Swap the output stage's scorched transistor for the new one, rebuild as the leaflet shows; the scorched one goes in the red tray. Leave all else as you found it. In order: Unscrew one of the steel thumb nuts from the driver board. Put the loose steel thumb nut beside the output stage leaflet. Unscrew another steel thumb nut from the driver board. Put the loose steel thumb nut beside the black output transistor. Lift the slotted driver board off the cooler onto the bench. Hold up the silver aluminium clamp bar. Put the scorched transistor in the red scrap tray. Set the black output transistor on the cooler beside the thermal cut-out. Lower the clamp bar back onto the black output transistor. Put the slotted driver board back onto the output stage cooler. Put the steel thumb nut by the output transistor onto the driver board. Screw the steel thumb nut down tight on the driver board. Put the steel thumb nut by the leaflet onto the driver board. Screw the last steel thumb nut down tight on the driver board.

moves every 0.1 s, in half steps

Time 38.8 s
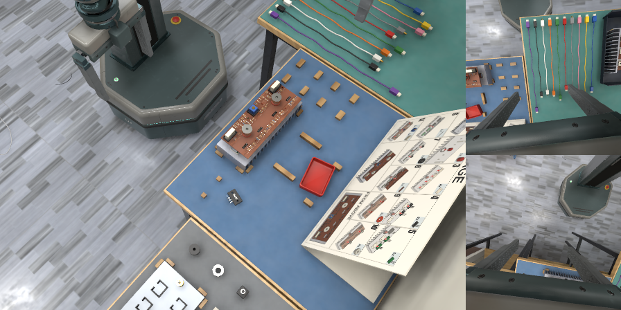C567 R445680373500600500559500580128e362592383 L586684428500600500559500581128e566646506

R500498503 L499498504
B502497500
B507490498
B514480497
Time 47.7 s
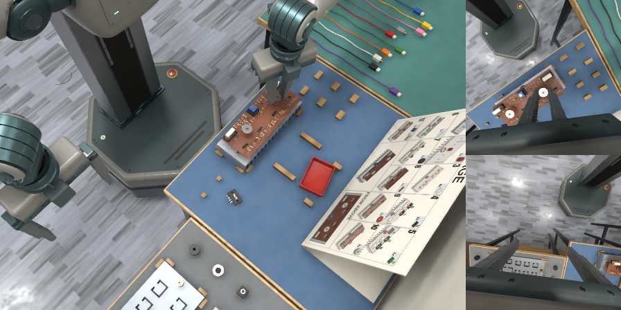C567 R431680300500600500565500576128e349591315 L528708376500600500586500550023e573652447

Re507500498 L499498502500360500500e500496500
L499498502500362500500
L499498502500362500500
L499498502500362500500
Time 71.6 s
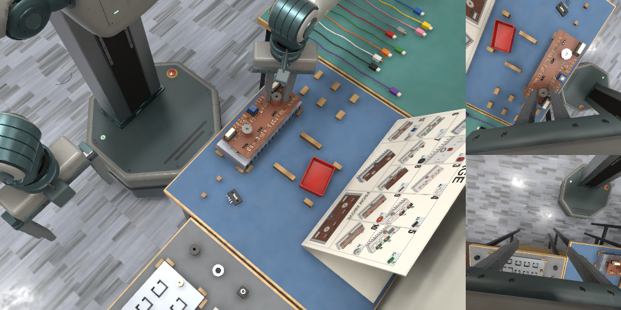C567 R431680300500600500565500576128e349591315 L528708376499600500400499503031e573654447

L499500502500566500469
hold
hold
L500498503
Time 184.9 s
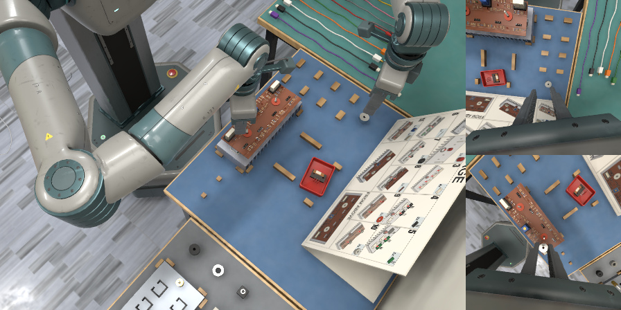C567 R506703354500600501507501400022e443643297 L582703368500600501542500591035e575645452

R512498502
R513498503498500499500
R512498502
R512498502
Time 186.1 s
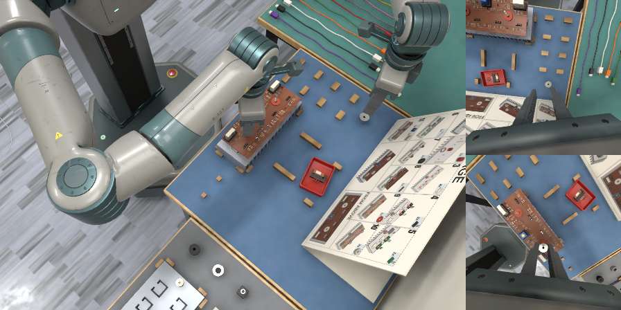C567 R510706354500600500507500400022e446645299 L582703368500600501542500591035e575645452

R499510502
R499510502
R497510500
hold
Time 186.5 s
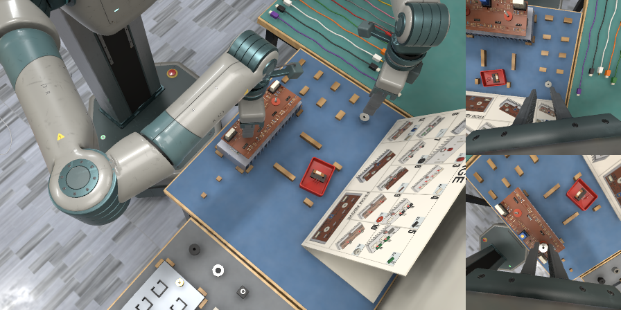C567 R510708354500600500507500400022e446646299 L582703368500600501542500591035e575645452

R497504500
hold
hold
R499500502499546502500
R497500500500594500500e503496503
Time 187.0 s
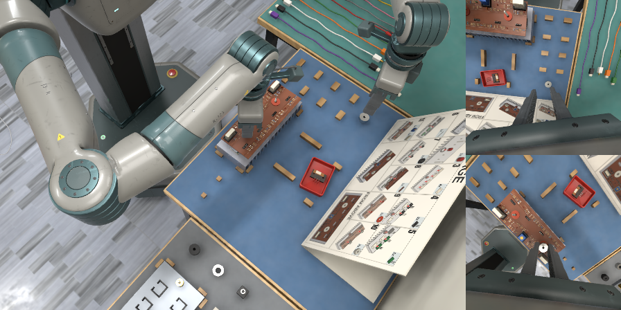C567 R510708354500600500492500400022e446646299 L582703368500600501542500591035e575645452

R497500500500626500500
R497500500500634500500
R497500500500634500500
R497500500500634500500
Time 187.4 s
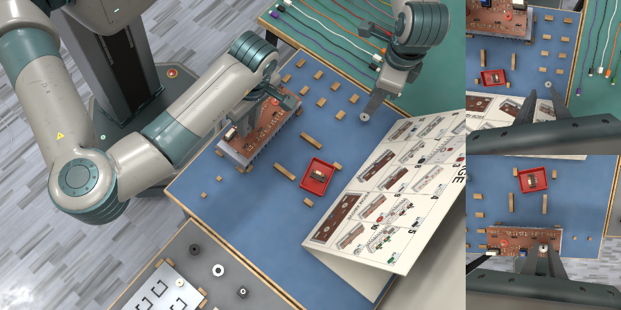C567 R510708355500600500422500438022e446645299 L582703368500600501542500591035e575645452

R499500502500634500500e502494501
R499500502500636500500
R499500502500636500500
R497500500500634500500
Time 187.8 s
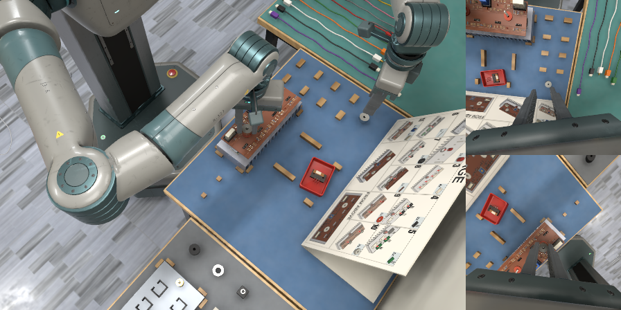C567 R510708355500600500401500517022e446644299 L582703368500600501542500591035e575646452

R497500500500634500500
R497500500500634500500
R497500500500636500500
R499500502500636500500e503496500
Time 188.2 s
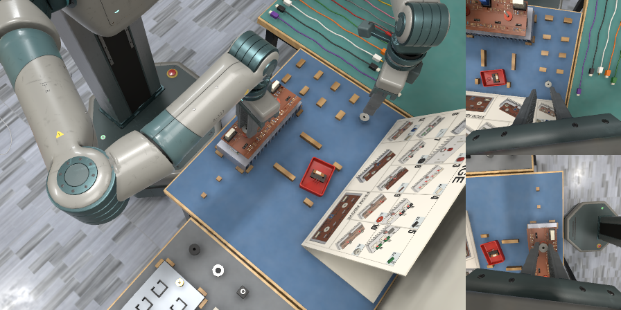C567 R510708355500600500447500585022e446644299 L582703368500600501542500591035e575646452

R499500502500634500500
R499500502500634500500
R499500502500634500500
R499500502500634500500e503496503
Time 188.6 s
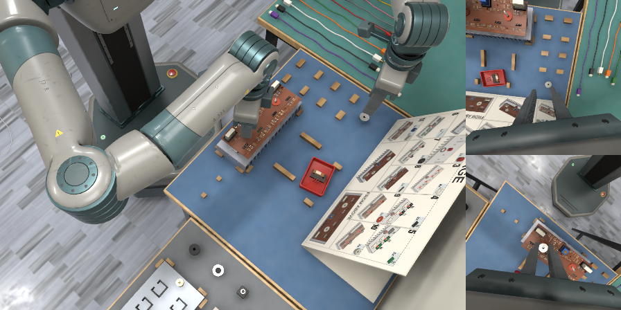C567 R510708354500600500527500596022e446644299 L582703368500600501542499591035e575645452

R499500502500634500500
R499500502500636500500
R499500502500636500500
R497500500500634500500e502496501
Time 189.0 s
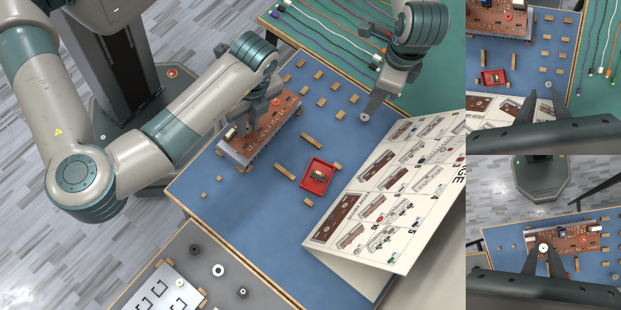C567 R510708354500600500590500544022e446643299 L582703368500600501542500591035e575645452

R499500502498634499500
R499500502498634499500
R499500502500630500500
R499500502500596500500e500496500
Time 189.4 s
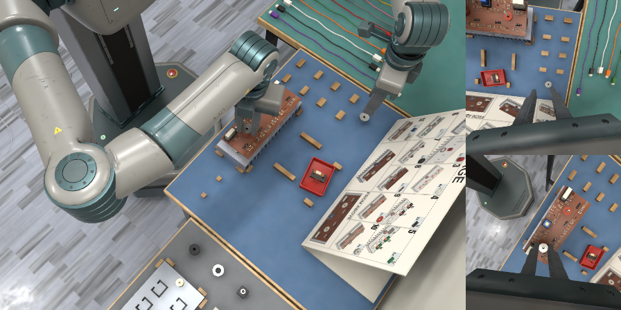C567 R510708354500600500597500474022e446642299 L582703368500600501542500591035e575645452

R499500502500554500515
R499500502500520500508
hold
hold
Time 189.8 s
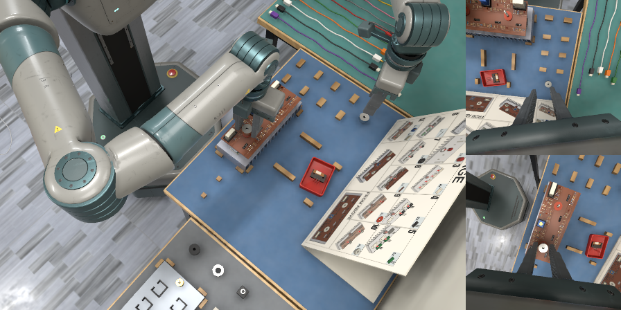C567 R510708354499600500588500452030e446641299 L582703368500600501542500591035e575645452

R497498500500494500500
R497496500500456500500
R497494500500412500500
R499494502500378500500
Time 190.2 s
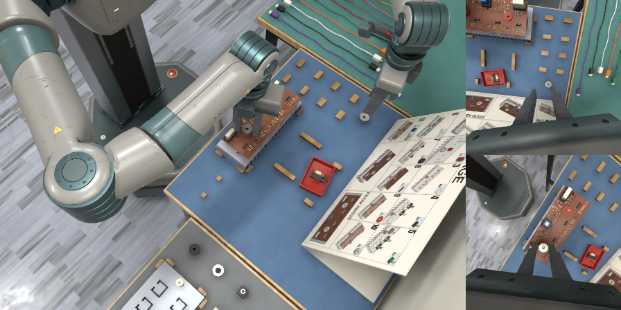C567 R510708354499600500599500484030e446641299 L582703368500600501542500591035e575645452

R499494502500366500500
R499496502500364500500e498502499
R499498502500364500500
R497498500500364500500
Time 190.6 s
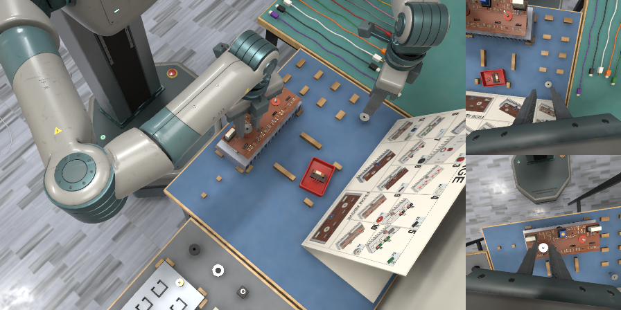C567 R510708355500600500578500563030e446642299 L582703368500600501542500591035e575646452

R497498500500364500500
R497498500500364500500
R499498502500364500500e502506501
R499498502500364500500
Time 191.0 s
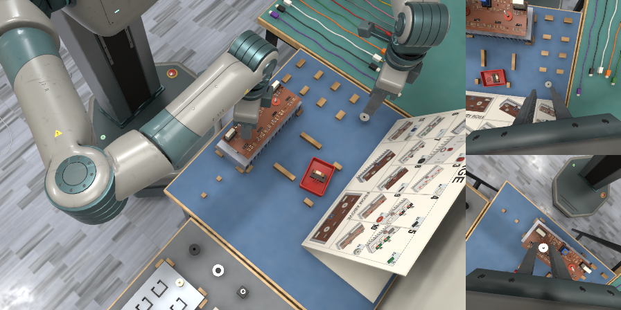C567 R510708354500600500505500600030e446643299 L582703368500600501542500591035e575646452

R499498502500362500500
R499498502500362500500e504504501
R499498502500364500500
R497500500498364499500
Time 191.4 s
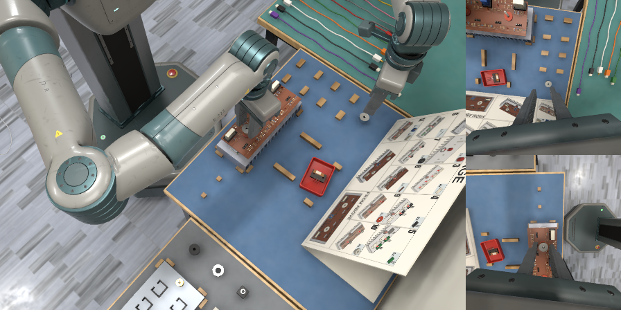C567 R510707355500600500436500577030e446643299 L582702368500600501542500591035e575645452

R497500500498364499500
R498498499498364499500
R499498502499364502500
R499498502499362502500
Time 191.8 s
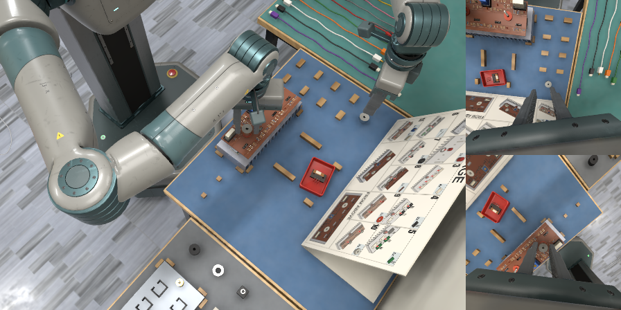C567 R510707354500600500400500503030e446645299 L582703368500600501542499591035e575645452

R499498502500362500500e503502503
R499498502500364500500
R499498502500364500500
R499498502500364500500
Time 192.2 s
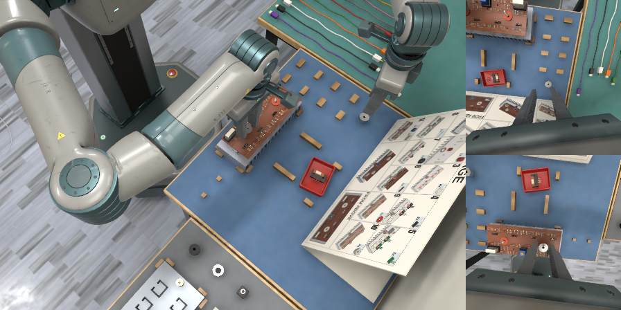C567 R510707354500600499440499420030e447645299 L582703368500600501542500591035e575645452

R499498502500364500500
R497500500500364500500e500506500
R497500500500362500500
R497502500500364500500
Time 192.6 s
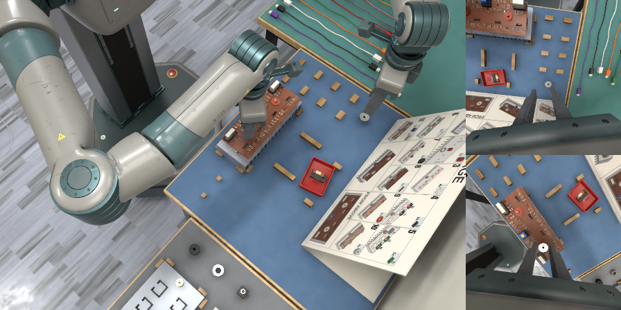C567 R510708354500600500521500402030e446646299 L582703368500600501542500591035e575645452

R499502502500394500500
R499500502500440500470
R499498502500476500500
hold
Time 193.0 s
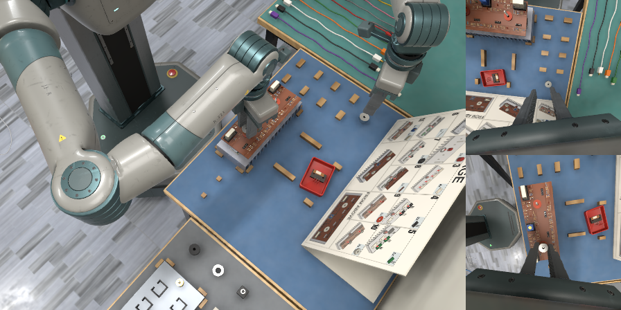C567 R510708354500600500555500417023e446647299 L582703368500600501542500591035e575645452

hold
hold
hold
R497498500500548500500e503496500
R497498500500594500500
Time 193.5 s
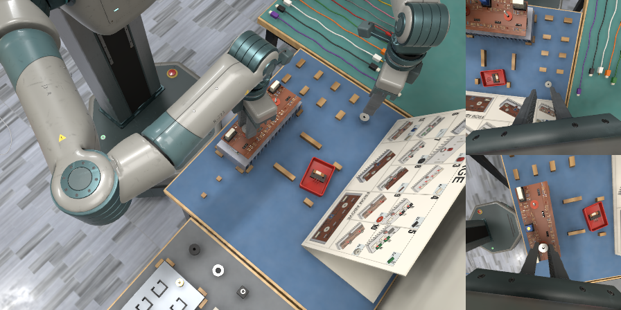C567 R510708354500600500542500409023e446647299 L582703368500600501542500591035e575645452

R497498500500628500500
R497498500500634500500
R497498500500636500500e501498498
R499498502500636500500
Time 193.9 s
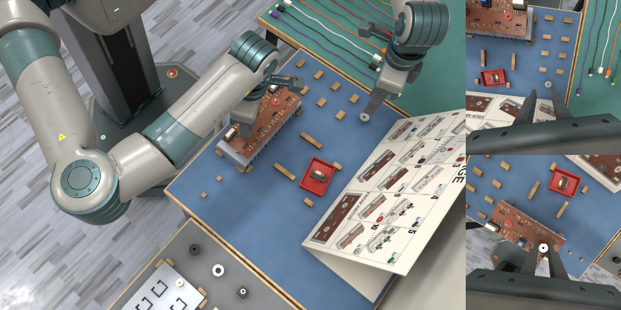C567 R510708354500600500462500408023e446646299 L582703368500600501542500591035e575645452

R499498502500636500500
R499498502500638500500
R499498502498638499500e500494500
R497498500498636499500
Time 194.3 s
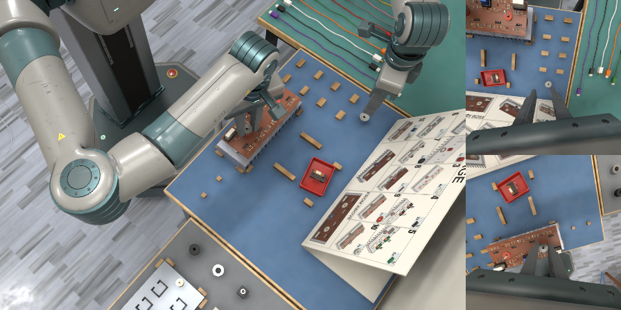C567 R510708354500600500405500468023e447646299 L582703368500600501542500591035e575645452

R497498500498636499500
R497498500500636500500
R499498502501638498500e502500501
R499498502501638498500
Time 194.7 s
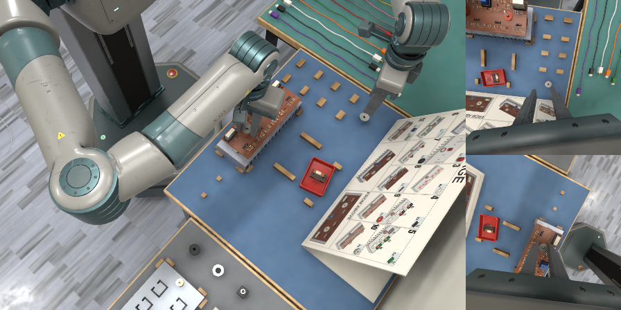C567 R510708354500600500413500550023e446645299 L582703368500600501542500591035e575645452

R499498502498636499500
R499498502498636499500e502494501
R499498502498636499500
R499498502498638499500
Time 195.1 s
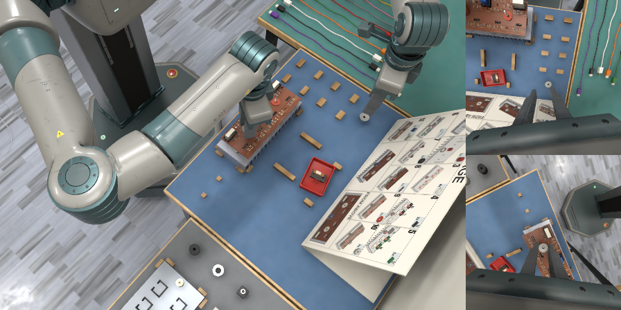C567 R510708354499600500480500598023e446644299 L582703368500600501542500591035e575645452

R497498500498636499500
R497498500498636499500
R497498500498636499500e502496501
R497498500500638500500
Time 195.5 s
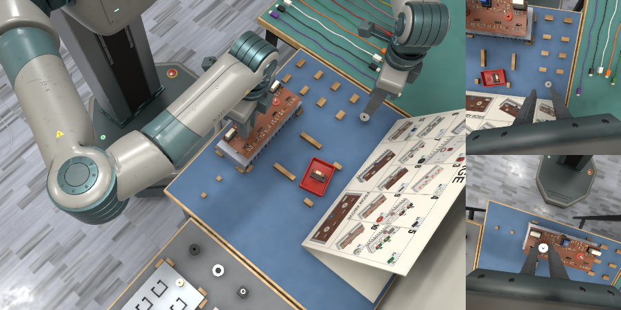C567 R510708355500600500560500580023e446644299 L582703368500600501542500591035e575645452

R499498502500638500500
R499498502500636500500e502494501
R499498502500636500500
R499498502498636499500
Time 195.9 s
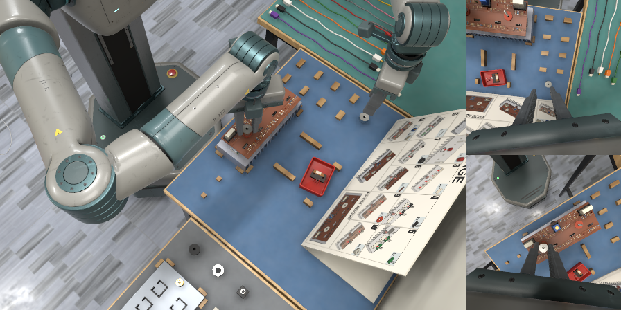C567 R510708355500600500600500507023e446643299 L582703368500600501542500591035e575645452

R497498500498634499500
R497498500500602500500
R497498500500558500515
R497498500500522500507
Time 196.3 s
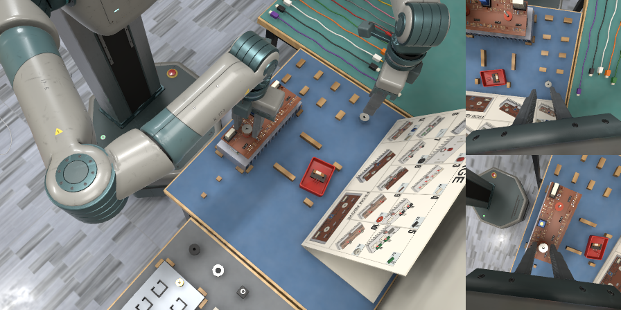C567 R510708354500600500588500453038e446642299 L582703368500600501542500591035e575645452

R499498502500502500500
R499496502500462500500
R499494502500416500500e498496499
R499494502500382500500
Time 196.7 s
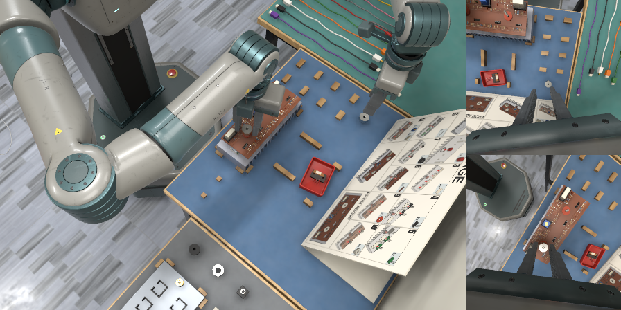C567 R510708354500600500598500481030e446642299 L582703368500600501542500591035e575645452

R499496502500368500500
R499498502500364500500
R497498500500362500500
R497498500500362500500
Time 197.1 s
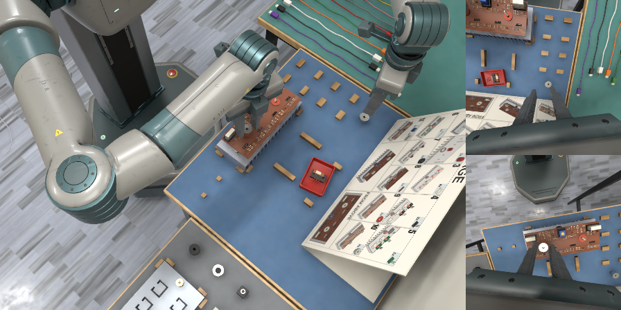C567 R510708354500600500579500561030e446643299 L582703368500600501542500591035e575645452

R497498500500364500500e500502500
R499498502500364500500
R499498502500364500500
R499498502500364500500
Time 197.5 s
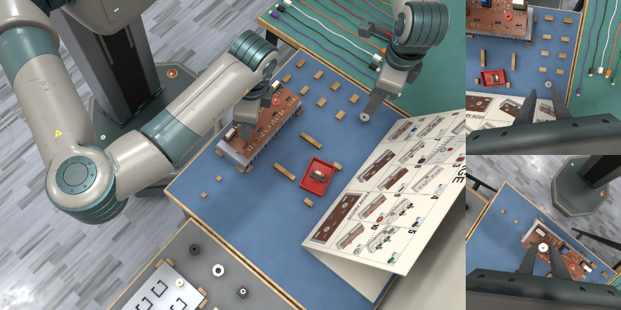C567 R510707355500600500517500599030e446643299 L582703368500600501542500591035e575645452

R499498502499364502500
R497498500499364502500
R497498500500362500500e502500501
R499498502500362500500
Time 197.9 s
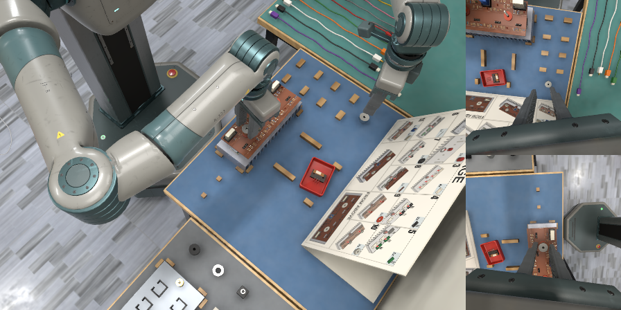C567 R510707354499600500429500571030e446645299 L582703368500600501542500591035e575645452

R499498502500364500500
R499498502500364500500
R500498500500364500500
R499498502500364500500
